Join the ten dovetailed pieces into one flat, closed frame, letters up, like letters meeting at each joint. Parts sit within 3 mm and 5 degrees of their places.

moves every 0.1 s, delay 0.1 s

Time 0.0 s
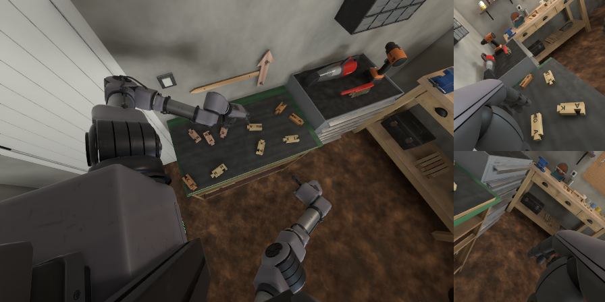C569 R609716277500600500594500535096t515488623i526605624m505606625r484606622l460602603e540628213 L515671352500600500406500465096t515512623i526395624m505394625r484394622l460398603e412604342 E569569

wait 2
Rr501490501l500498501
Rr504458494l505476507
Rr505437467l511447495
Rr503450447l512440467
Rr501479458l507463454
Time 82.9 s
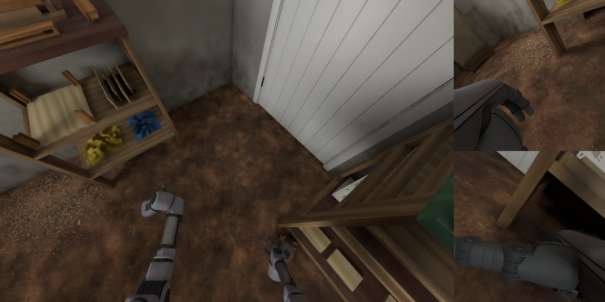C563 R583778223508600505581490557096t614505569i528625614m505632618r489540566l473537560e559654183 L405721276500600500599500512066t515494624i524413625m505413625r489460566l473462559e444656200 E500563

R482500488t502502495
R484499489499500501500t502502495m500499500
R484499488499500502500t502503496
R484499488t502504496
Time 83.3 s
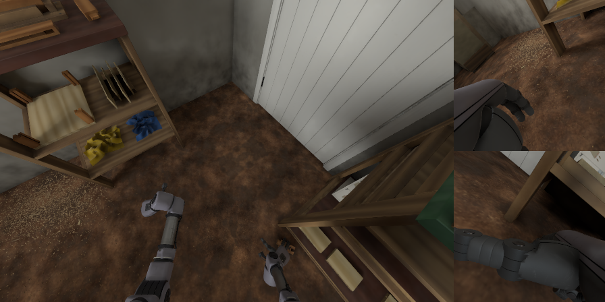C563 R576778218507600504582492557096t616508563i528626613m505632618r489540566l473537560e556653179 L405721276500600500599500512066t515494624i524413625m505413625r489460566l473462559e444656200 E500563

R485499489t502504496
R486499490500500501500t502503495
R487500491t502502495
R490500493499500501500
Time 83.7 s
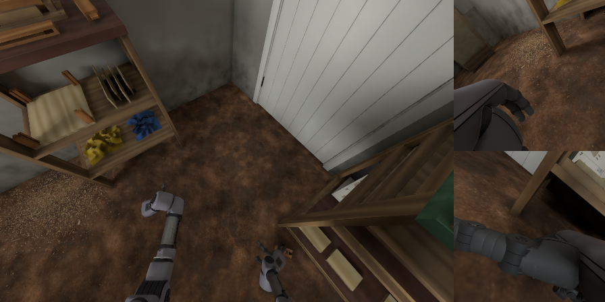C563 R570778214505600504582494557096t619513557i528626613m505631618r489540566l473537560e552652176 L405721276500600500599500512066t515494624i524413625m505413625r489460566l473462559e444656200 E500563

R494499495m500500501
R499494498499500501500t500499499m500499501
R503488501499500502500t500499500m500500501
R505483503499500502500
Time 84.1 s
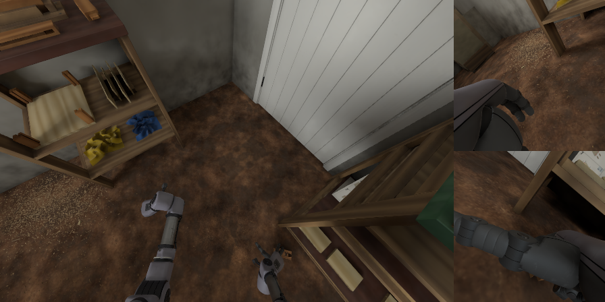C563 R568776212504600502582496558096t620513555i528626613m505631619r489540566l473537560e553650171 L405721276500600500599500512066t515494624i524413625m505413625r489460566l473462559e444656199 E500563

R506481504498500502500m500500499
R505485504499500502500m500501499
R503489503499500502500m500500499
R501494502
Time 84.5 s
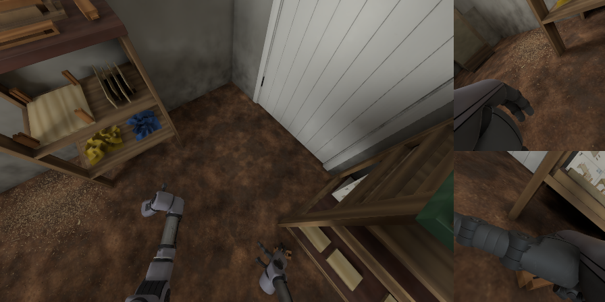C563 R570769213501600500582499557096t620512555i528626613m505632618r489540566l473537560e557647164 L405721275500600500599500512066t515494624i524413625m505413625r489460566l473462559e444656200 E500563

R500498501
hold
hold
Rt494493515i499487508m500475507
Rt473482540i498480510
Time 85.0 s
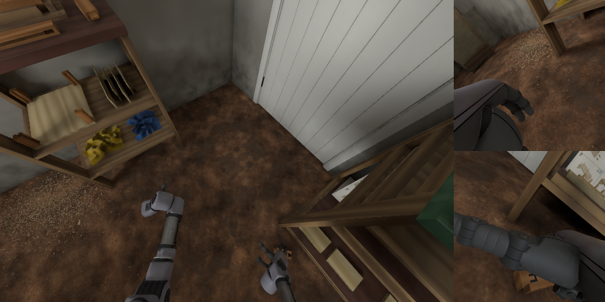C563 R570768214500600500582500557096t620512555i528626614m505630619r489540566l473537560e557646163 L405721276500600500599500512066t515494624i524413625m505413625r489460566l473462559e444656200 E500563

Rt445477555
Rt418483549i499492503
Rt422494528
hold
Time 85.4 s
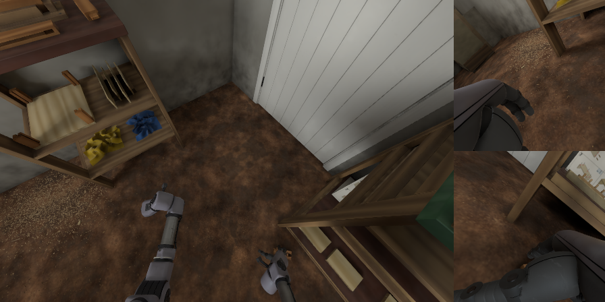C563 R570768214500600500582500557096t549486619i526602625m505607625r489540566l473537560e557646163 L405721276500600500599500512066t515494624i524413625m505413625r489460566l473462559e444656200 E500563

hold
hold
Rt499500500
hold
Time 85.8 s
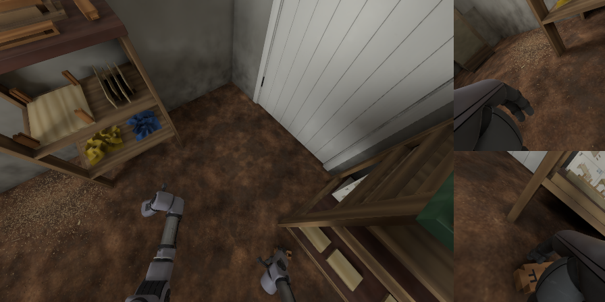C563 R570768214500600500582500557096t515488623i525601626m505607625r489540566l473537560e557646163 L405721276500600500599500512066t515494624i524413625m505413625r489460566l473462559e444656200 E500563

B495498508
B487496522
B478492538
B470489552
B464486564
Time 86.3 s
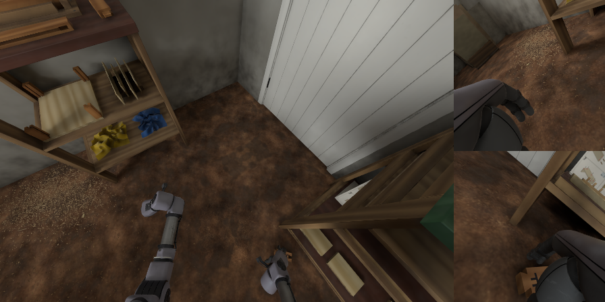C563 R570769214500600500582500557096t515488623i525601626m505607625r489540566l473537560e559647162 L405721276500600500599500512066t515494624i524413625m505413625r489460566l473462559e445656196 E500563

B459485571
B457483576
B458483574
B461484570
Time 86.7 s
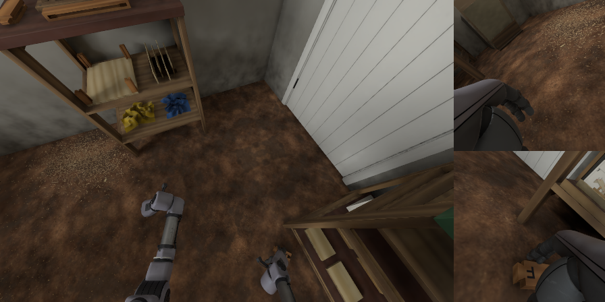C563 R570768213500600500582500557096t515488623i525601626m505607625r489540566l473537560e559646163 L405721275500600500599500512066t515494624i524413625m505413625r489460566l473462559e445656196 E500563

B464486564
B471490552
B479493537
B488496521
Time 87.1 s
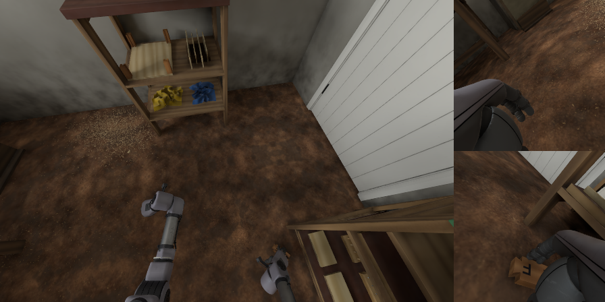C563 R570768213500600499582500557096t515488623i525601626m505607625r489540566l473537560e558646163 L405721275501600500599500512066t515494624i524413625m505413625r489460566l473462559e444656199 E500563

hold
hold
hold
hold
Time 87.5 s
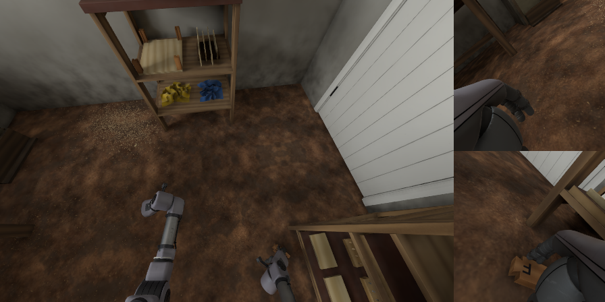C563 R570768214500600500582500557096t515488623i525601626m505607625r489540566l473537560e557647163 L405721276500600500599500512066t515494624i524413625m505413625r489460566l473462559e444656199 E500563

hold
hold
hold
hold
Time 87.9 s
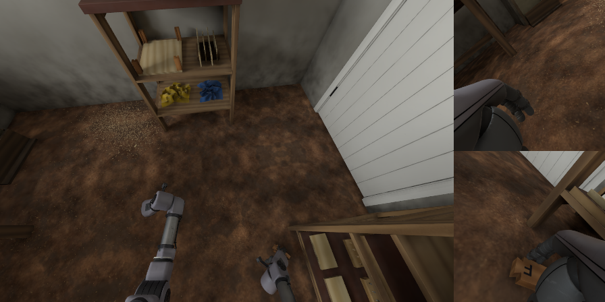C563 R570768213500600500582500557096t515488623i525601626m505607625r489540566l473537560e557646163 L405721275500600500599500512066t515494624i524413625m505413625r489460566l473462559e444656200 E500563

hold
hold
R509498499500495500500t500501500i500501499m500498500
R518496500500490500500t500504501i500498500m500495500
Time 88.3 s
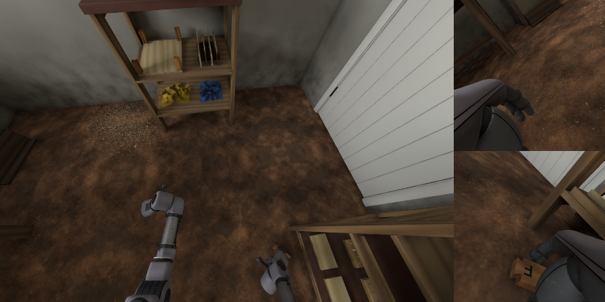C563 R570768214500600500582500558096t515488623i525601626m505606625r489540566l473537560e559646162 L405721276500600500599500512066t515494624i524413625m505413625r489460566l473462559e444656199 E500563

R527495501500487500500t500508501i500495499m500492500
R529494502500486500500t500510501i499494499m500490500
R524495501500487500500t500511500m500489500
R515497501501491501500t500510500i499494499m500489500
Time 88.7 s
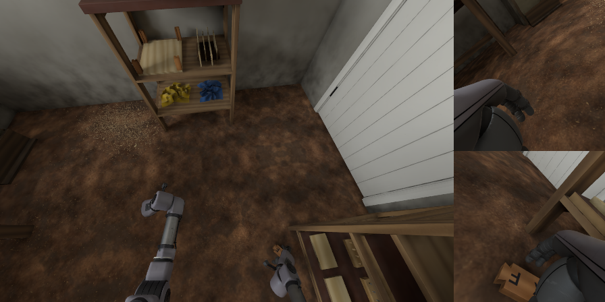C563 R580766214501600499570500572082t515498624i525593626m505596625r489540566l473537560e569644160 L405721276500600500599500512066t515494624i524413625m505413625r489460566l473462559e444656200 E500563

R506499500t500505500i500497500m500495500
R501500500500499500500t500504500i500496500m500496500
Rt500505500i500499500
Rt500501500m500499500
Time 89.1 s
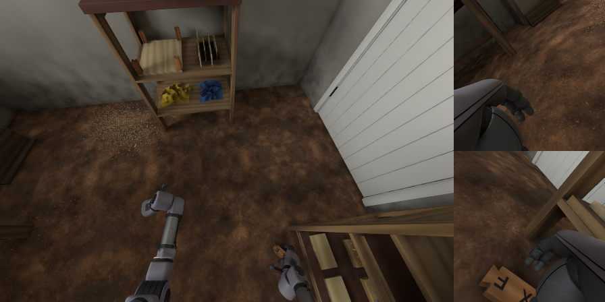C563 R583766214500600500565500576067t515506624i524588626m505588625r489540566l473537560e571643160 L405721276500600500599500512066t515494624i524413625m505413625r489460566l473462559e444656200 E500563

R501501500t500502500i500499500m500499500
R501506500m500499500
R500512501t500505500i500496500m500495500
R499516502t500508500i499493500m500492500
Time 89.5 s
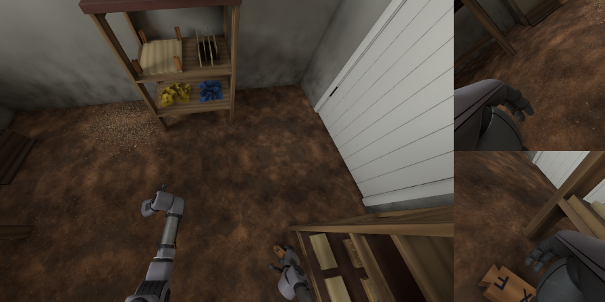C563 R584767214500600500565500576064t515508624i524587626m505586625r489540566l473537560e570645162 L405721275500600500599500512066t515494624i524413625m505413625r489460566l473462559e444656200 E500563

R499517501t500510500i499490500m500490500
R500514501t500509500i499489500m500490500
R500509500t500503500i500495500m500495500
R500505499t500498500i500496500m500497500
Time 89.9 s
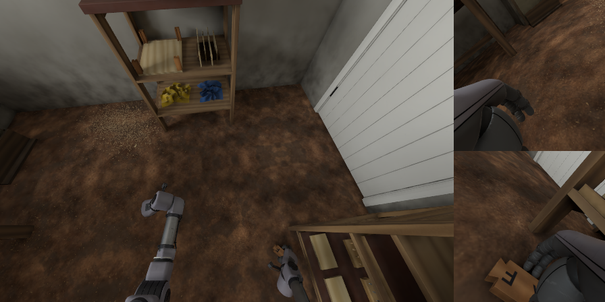C563 R583773215500600500565500576042t515518624i523575626m505575625r489540566l473537560e567648168 L405721276500600500599500512066t515494624i524413625m505413625r489460566l473462559e444656199 E500563

Rt500502500i500499500m500499500
Rt500508499i500497499m500498499r500500498l500500498
Rt500512498i500495499m500496499r500500497
Rt500510498r500500497l500500497
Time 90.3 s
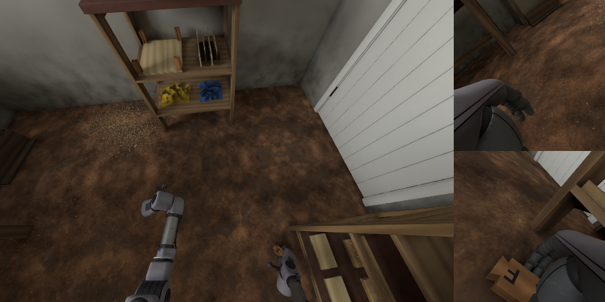C563 R583774214500600500565500576041t515518624i523574625m505574625r489540565l473538558e567649169 L405721276500600500599500512066t515494624i524413625m505413625r489460566l473462559e444656200 E500563

Rt501511498i499493499m500493498r500500497
Ri499492499r500500497l500500498
R501499500r500500497l500500498
R501496500i499493499m500494499r500501497l500500498
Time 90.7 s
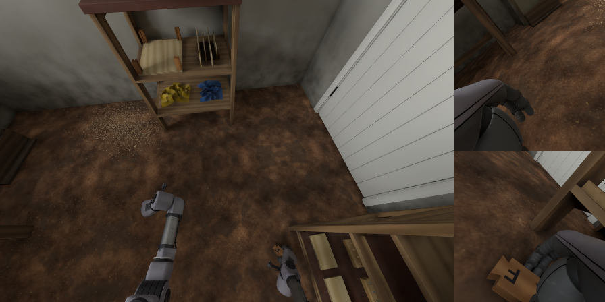C563 R583774214500600500565500576040t515519624i523573625m505573625r489540561l473538556e567649169 L405721276500600500599500512066t515494624i524413625m505413625r489460566l473462559e444656200 E500563

R500493500
R499487499r500501498l500501498
R497482499
R492480498r500501498l500501498
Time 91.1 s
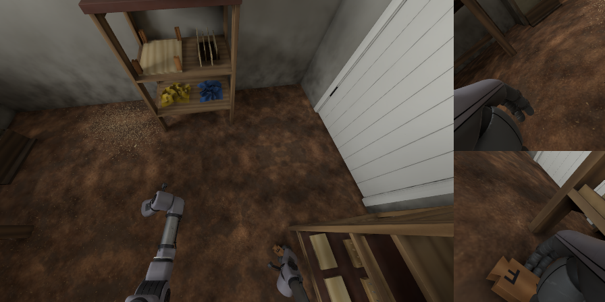C563 R583770214500600500565500576040t515519624i523573625m505573625r488541558l473538553e569646163 L405721276500600500599500512066t515494624i524413625m505413625r489460566l473462559e444656199 E500563

R488481498
R484484498
R483488498t502511498r500501499l500501499
R489494500
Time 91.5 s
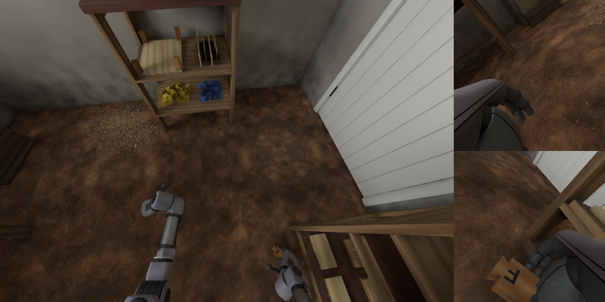C563 R578763214500600500565500576040t515519624i523573625m505573625r488542556l473539552e567642156 L405721276500600500599500512066t515494624i524413625m505413625r489460566l473462559e444656200 E500563

R496498500
hold
hold
hold
